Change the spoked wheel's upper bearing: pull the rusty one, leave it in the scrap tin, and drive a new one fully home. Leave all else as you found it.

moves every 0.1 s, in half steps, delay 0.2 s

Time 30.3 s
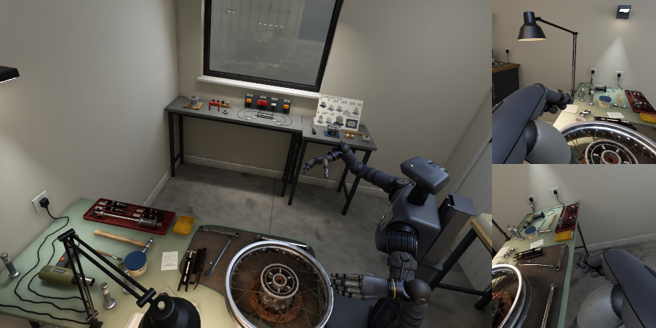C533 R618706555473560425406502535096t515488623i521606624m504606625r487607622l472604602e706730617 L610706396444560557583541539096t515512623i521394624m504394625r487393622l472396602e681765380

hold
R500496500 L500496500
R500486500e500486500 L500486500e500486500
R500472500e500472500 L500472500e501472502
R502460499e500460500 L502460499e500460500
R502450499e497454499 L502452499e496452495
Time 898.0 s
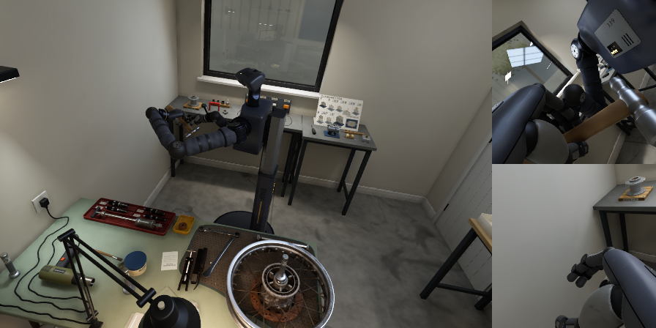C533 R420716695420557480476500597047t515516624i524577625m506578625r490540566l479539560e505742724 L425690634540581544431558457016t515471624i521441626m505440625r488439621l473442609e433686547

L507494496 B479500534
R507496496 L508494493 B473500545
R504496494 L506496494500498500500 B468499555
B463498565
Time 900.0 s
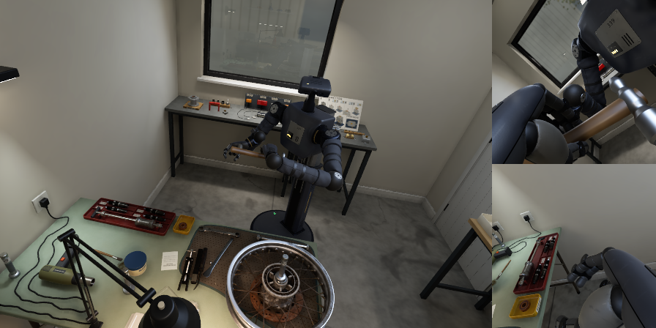C533 R502716591467557425408500540047t515516624i524577625m506578625r490540566l479539560e529742678 L554690559489580558493558419016t515471624i521441626m505440625r488440621l472443609e624686512

R498500501 B486498517
R495502504 L494498502499502498500 B493498510
B500498505
B507498511
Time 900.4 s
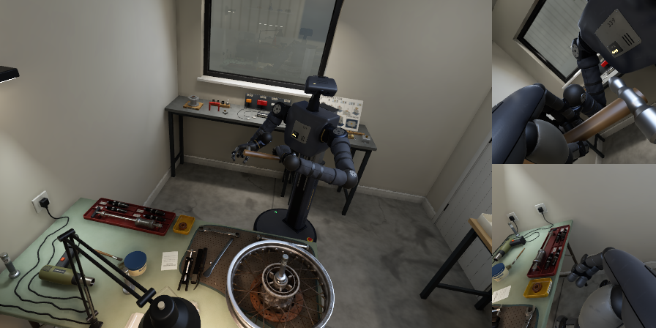C533 R514716588473557422405500532047t515516624i524577625m506578625r490540566l479539560e534742675 L568690560484581557499558418016t516471624i521440626m504440625r488440621l473443609e644686518

B515499525
R501500496 B524499542
L504500492 B531500555
R499502492 B537501567
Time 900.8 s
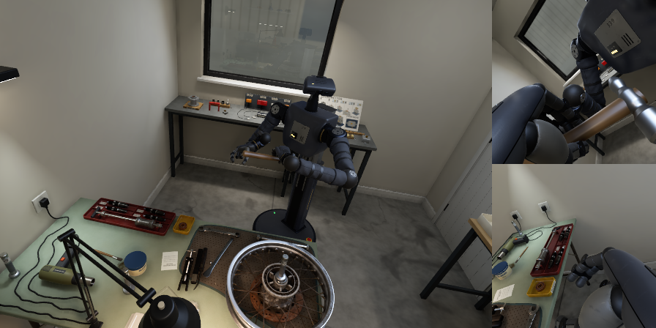C533 R512717582476557422404500530047t515516624i524577625m506578625r490540566l479539560e532743672 L566689556483581556501557418016t516471624i521440626m504440625r488440621l473443609e645686517

B543502575
B547503581
B550504585
B552505587
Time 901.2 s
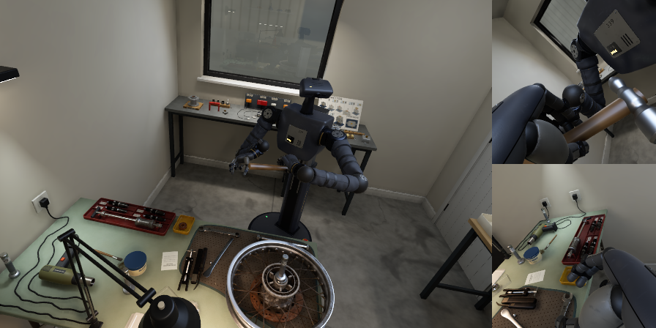C533 R514717551489557419401500513047t515516624i524577625m506578625r490540566l479539560e519742645 L572690534474581553515558420016t516471624i521440626m504440625r488440621l473443609e655686510

B553505585
B552505582
R503498501 L503496501 B549505577
B545505570
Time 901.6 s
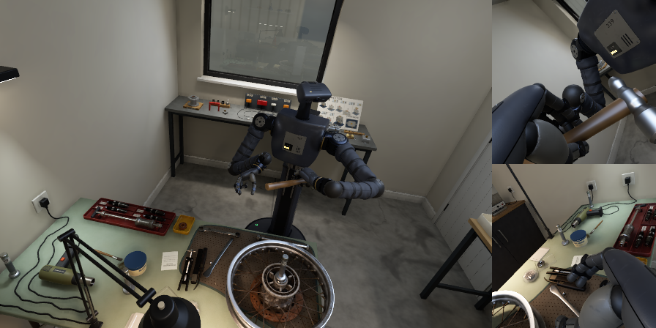C533 R526717510509557419401500489047t515516624i524577625m506578625r490540566l479539560e508742604 L587690507462581545534558426016t516471624i521440626m504440625r488440621l473443609e672686505

B540505561
B534504550
R499498504 L499496504 B527503536
R496498506 B519503523
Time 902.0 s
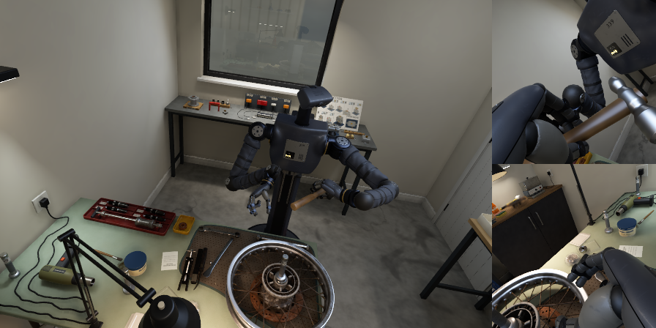C533 R544717478526557422405500468047t515516624i524577625m506578625r490540566l479539560e508742565 L604690489453581536549558434016t516471624i521440626m504440625r488440621l473443609e689686504

B510503513
R496498508 L496494506
hold
L499496504
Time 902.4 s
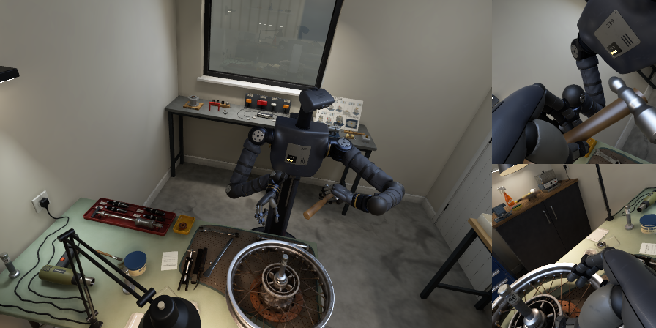C533 R551717468531558424407500462047t515516624i524577625m506578625r490540566l479539560e510742549 L610690482451581533553558438016t516471624i521440626m504440625r488440621l473443609e696686504

hold
hold
hold
hold
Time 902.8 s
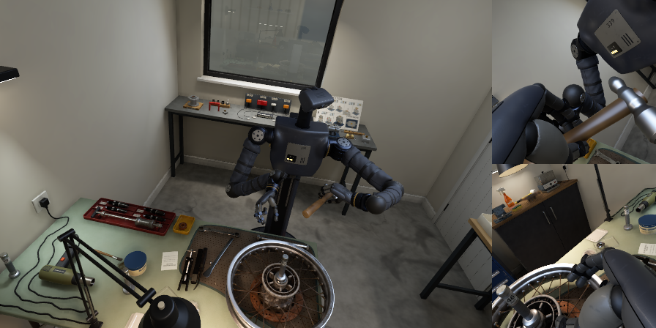C533 R551717469531557424407500463047t515516624i524577625m506578625r490540566l479539560e509743550 L610690483451581533553558437016t516471624i521440626m504440625r488440621l473443609e695686503

R499498503
hold
hold
Ri500501500 B500500500
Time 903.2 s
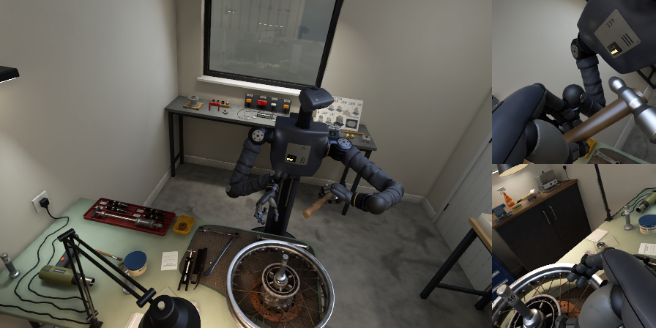C533 R551717469531557424407500462047t515516624i524577625m506578625r490540566l479539560e509743550 L610690483451581533553558437016t516471624i521440626m504440625r488440621l473443609e695686503

Rt500494501i500508502m500504501r500500503
Rt500485501i499515501m499513501r499499521l501497511
Rt500477499i498522499m498522500r497522548l499507536
Rt500478498i498520497m498523499r495556552l495538547
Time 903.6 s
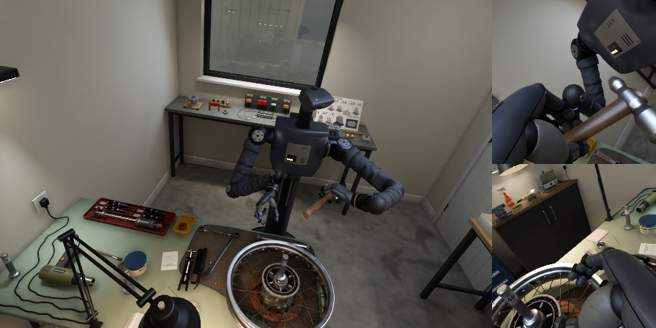C533 R551717469531557424407500462054t515513625i524583627m506580626r490540568l479539560e509743550 L610690483451581533553558438016t516471624i521440626m504440625r488440621l473443609e695686503

Rm498516499r498560534l490564531
Rr500545509l493557508
Rr502520498l498530495
Rm500501500r501510498l501509496
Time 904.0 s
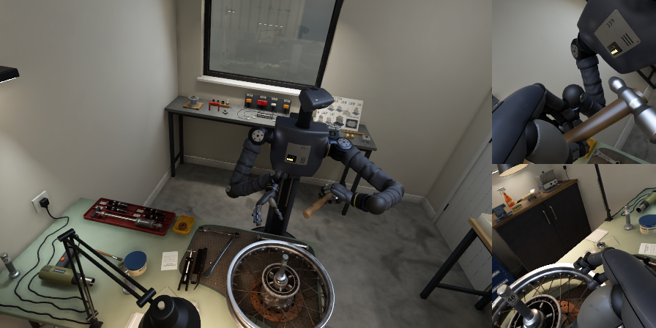C533 R551717469531557424407500462096t515489623i522605624m504605626r486593624l472584609e509743550 L610690483451581533553558438016t516471624i521440626m504440625r488440621l473443609e695686503

Rr500505499l501503498
Rl501502499
hold
hold
Rl500501500
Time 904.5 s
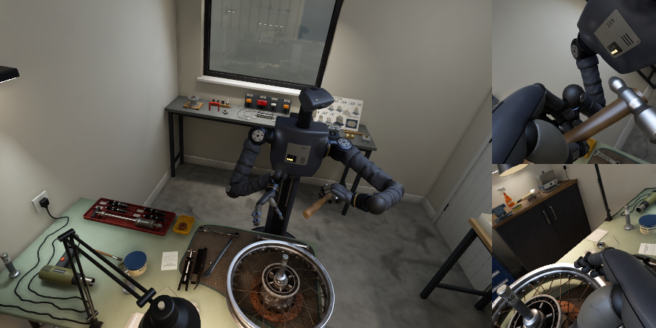C533 R551717469531557424407500462096t515488623i522605624m504606626r488607622l472603603e509743550 L610690483451581533553558438016t516471624i521440626m504440625r488440621l473443609e695686503

R501494502
R501484502l499501499
R500472500501496502500
R502460499504490505500
R506456498508478510500t500512501i499488501m500493500r500492500l500495503 Lm500508497l502505498
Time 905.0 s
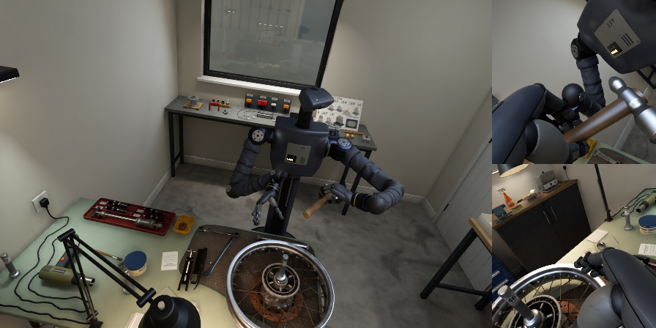C533 R551715469531557424407500462096t515488623i522605624m504606626r488607622l472603603e510742548 L610690483451581533553558438016t516471624i521440626m504440625r488440621l473443609e695686503

R509458495513464519500t500515501i499485501m500488500r500488500l500495503e474464458
R511468494515448527500t500508501i500493501m500489500r500488500l500495502e453458467
R515484493515432533500t500505500i500496500m500496500r500495500l500496502e441458482
R517492494512422536500m500495500r500495500l500497501
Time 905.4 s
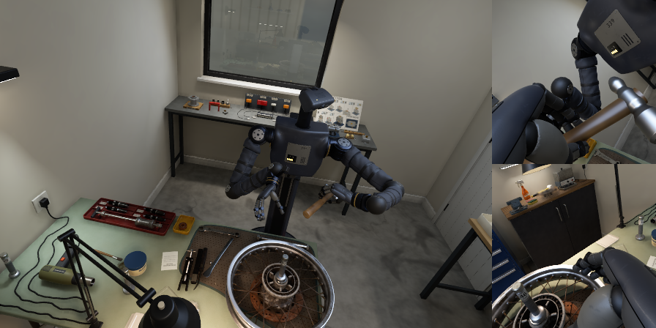C533 R552707469538565434415495447085t515498624i521595625m504600626r488600622l472598606e508737541 L610690483451581533553558438016t516471624i521440626m504440625r488440621l473443609e695686503

R516494497505416534500t500508500i500496500m500499500
R516490499497414528500t500501500i500499500m500498500r500498500 Lr501506498l501504499
R515486501489414523500m500498500r500499500
R511482503478416518500t500498500
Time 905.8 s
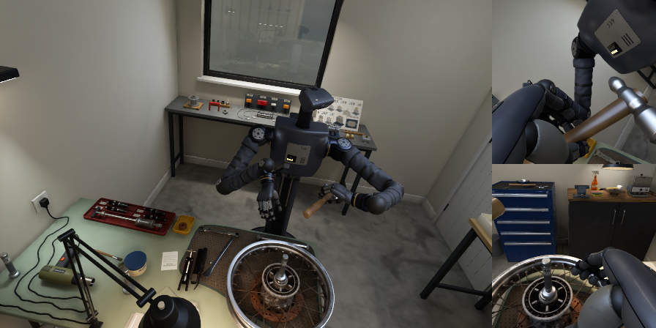C533 R556705468547581465460484410074t515503624i521591625m504593626r488592622l473593608e495727538 L610690483451581533553558438016t516471624i521440626m504440625r488440621l473443609e695686503

R510478505465418509500
R506470506454424501500
R500464506445432493500e487510530
R493460504436442485500e507528527
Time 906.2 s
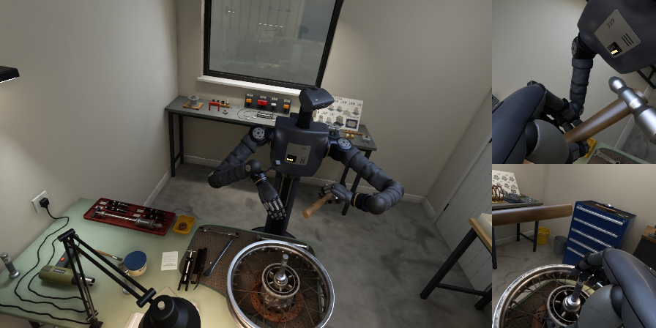C533 R560701470551584484525467409073t515503624i521590626m504591626r488591622l472593608e484721542 L610690483451581533553558438016t516471624i521440626m504440625r488440621l473443609e695686503

R488454502427456478500e526546527
R482450502423470471500e550562523 L498498501
R475450500421484465500 L491496505500500500500
R470452499427496463500 L482496510499498503500
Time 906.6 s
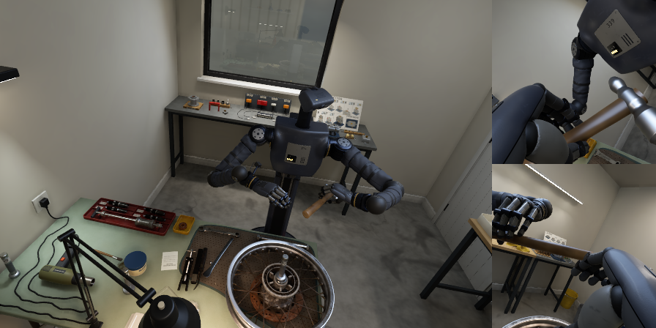C533 R560693470564572475553434446073t515503624i521590626m504591626r488591622l472593608e484726547 L610690483451581533553558438016t516471624i521440626m504440625r488440621l473443609e695686503

R470458499437506464500 L469496514499496503500
R476468497452508470500 L458496518499494504500
R484480497468508479500 L448496521498494507500
R491490499482506489500 L444494523496494508500e489504493
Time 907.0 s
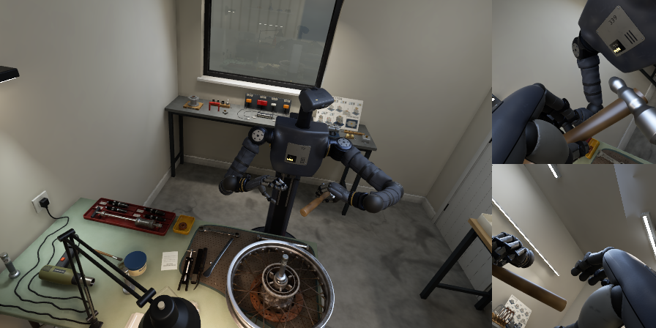C533 R554678469582526449532405503073t515503624i521590626m504591626r488591622l472593608e502740550 L606690485449580532553558438016t516471624i521441626m504440625r488440621l473443609e695687503

R496496501 L441494524496492506500e489502493
L445494525497492505500e487502492
R501500502500500500500 L453496522498494507500e487506494
L463496516497496505500e487506494
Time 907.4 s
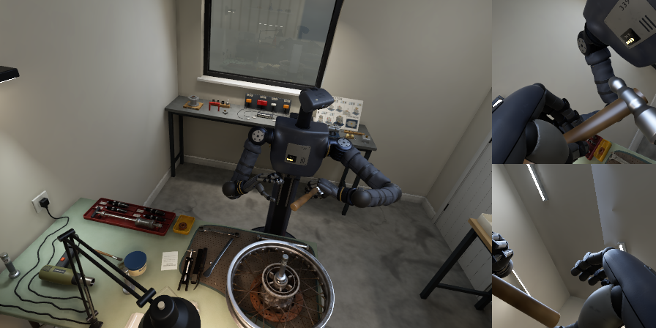C533 R551675469581509442523404517073t515503624i521590626m504591626r488591622l472593608e511743549 L593689489443578526553559439016t516471624i521441626m504440625r488440621l473443609e692688501

R500500500 L476496510499498503500e492506496
L487496506501498502500e495502497
Le500500500
hold
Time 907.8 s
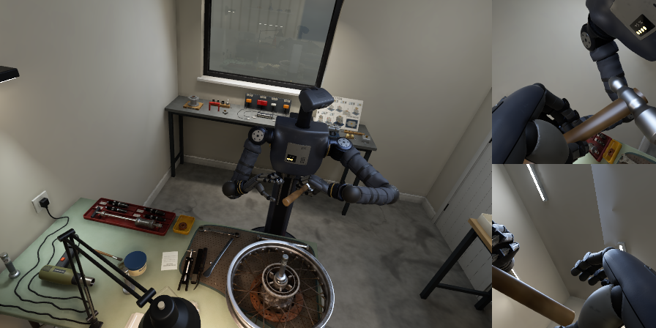C533 R551675469581509442523404517073t515503624i521590626m504591626r488591622l472593608e511743550 L584689493440576523552560439016t516471624i521440626m504440625r488440621l473443609e689690500

hold
hold
L500498500
R504500499 Lt503453474m500508496l500504499
R511500494
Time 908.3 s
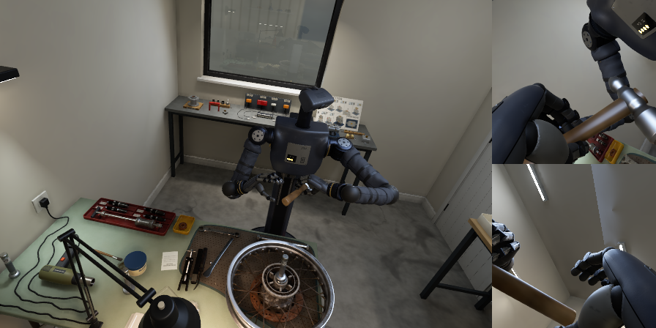C533 R551675469581509442523404517073t515503624i521590626m504591626r488591622l472593608e511743550 L584689493439576523552560440016t516471624i521441626m504440625r488440621l473443609e689690500

R523500486501502502500
R534500476
R541502472503502501500e506494481
R546504468503502503500e492490484 Ll501505498
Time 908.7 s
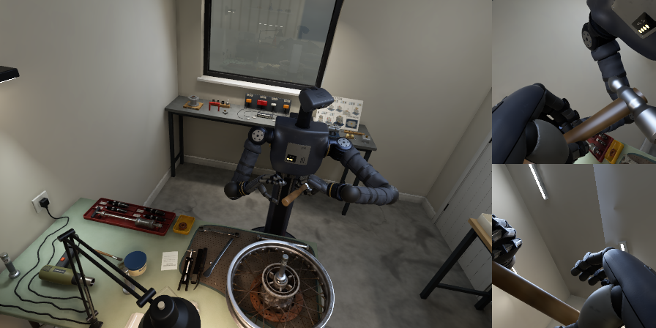C533 R555675466581510442524404517073t515503624i521590626m504591626r488591622l472593608e512743548 L584689493439576523552560440016t516471624i521441626m504440625r488440621l472443609e689690500

R546506468501502502500e494486481
R542506469e500488481
R541504472e506490479
R541504472e510490478
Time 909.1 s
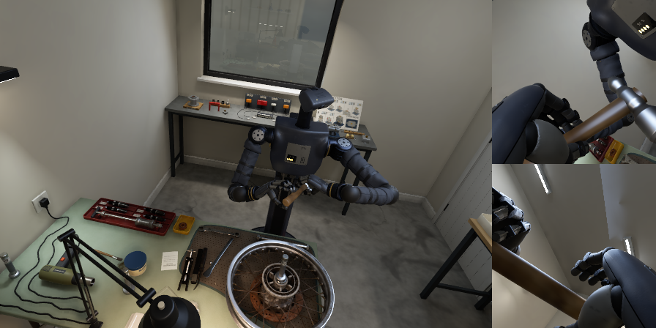C533 R565676459580511441525404515073t515503624i521590626m504591626r488591622l472593608e512740544 L584689493439576523552560440016t516471624i521441626m504440625r488441621l472444608e689690500

R539506472e506488479
R532504477e498486482
R523504482e493488485
R515502489e492490490
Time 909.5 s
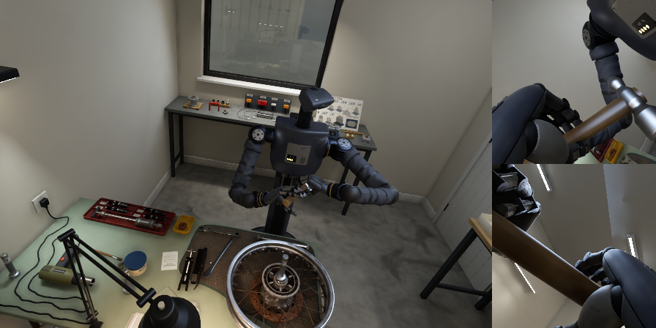C533 R574677452580511441525404515073t515503624i521590626m504591626r488591622l472593608e513738539 L584689493439576523552560440016t516471624i521441626m504440625r488441621l472444608e689690500

R509500495
R504500499
hold
hold
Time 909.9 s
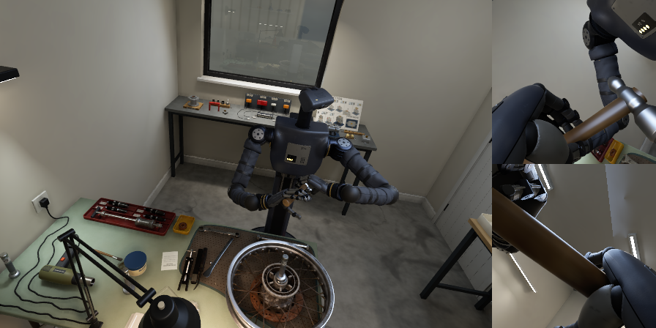C533 R576678450580511441525404515073t515503624i521590626m504591626r488591622l472593608e512736537 L584689493439576523552560440016t516471624i521441626m504440625r488441621l472444608e689690500

hold
Rt514507501i501508499m500503500
R501498502t542530496i502522494m500517500r499509500l499502499
Rt556556480i504538483m500535496r498524496l496509496
Rt541574461i504540477m500553481r496543484l491521487
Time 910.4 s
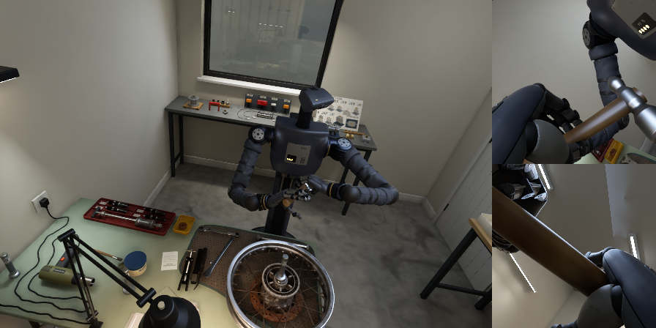C533 R577678450580511441525404515073t523506625i521595625m504593626r488591622l472593608e513736536 L584689493439576523552560440016t516471624i521441626m504440625r488441621l472444608e689690500

Rt499577452i504528480r496538482l490525481
Rt483554463i502516487m501525482l492518485
Rt485534475i501506494r499509493 Lt503457476r500505498l500506499
Rt485527483i500490508m500497502r500501498 Lt502460478i498530485r500505498
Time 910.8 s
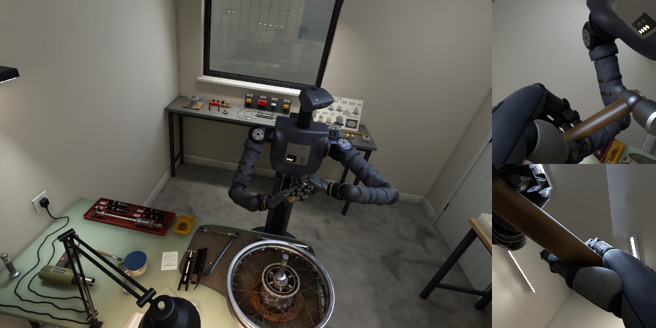C533 R577678449579511440526405517058t578569596i526638602m504646609r484635607l463615593e513736536 L583688493438575522552560439011t515467623i521441626m504441625r488441621l473441609e689690500

R496498506506496500500t488509497i497435521m500456522r501481512l500493506 Lt502481491i498525488m501508497l501506498
Rt479499506i495403492m500405506r504425512l505461517 Lt503483491m501509496r500501500l501506498
Rt466491510i496414458m501398460r507401475l514425499 Lt503482490i498525487m501509496
Rt465492506i498455448m501435439r506424443l516426464 Lt503479488i499525487m500508496l500504499
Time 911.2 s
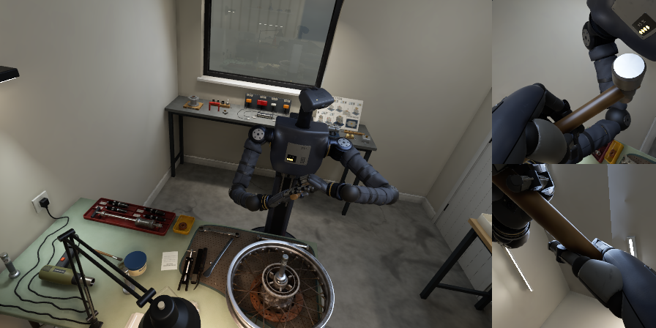C533 R577678449578510438526405517024t574578592i524609616m504626621r484628611l461616592e514736537 L583688494439576523552560439000t513451618i521447624m504446623r488447619l473447607e689690500

Rt473494502i499490469r503469448l506456453 Li499522488r500501500l499504499
Rt488495500i499500488l504490467 Lt504479487
Rt497497500i499502493m500501494r500500495l502501488 Lt508471478i500519490m501507497l500499501
Rt499498500i500503494m500502495r500500496l502501496 Lt508470478i500519489r500501500l501500501
